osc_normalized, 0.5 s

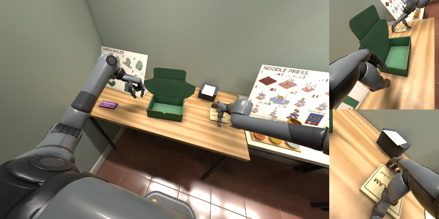R 668 -155 800, 1 7 -100, 98 19 3, 96, tips 17 -34 108, 31 125 110, 6 127 111, -20 127 108. L 559 329 936, -18 -17 -97, -71 70 1, 10, tips 17 -28 124, 25 -65 125, 6 -44 75, -13 -40 66. Head 18 47. Camera 125 25 1353, 65 21 -73, 31 -95 0

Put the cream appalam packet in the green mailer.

[0.003, 0.002, 0.048, 0.000, 0.000, 0.000, -1.00, 0.004, 0.093, 0.060, -0.010, -0.122, 0.083, 0.000, -0.114, 0.078, 0.013, -0.120, 0.081, 0.000, 0.000, 0.000, 0.000, 0.000, 0.000, 0.77, 0.000, 0.000, 0.000, 0.000, 0.000, 0.000, 0.000, 0.000, 0.000, 0.000, 0.000, 0.000, 0.000, 0.000]
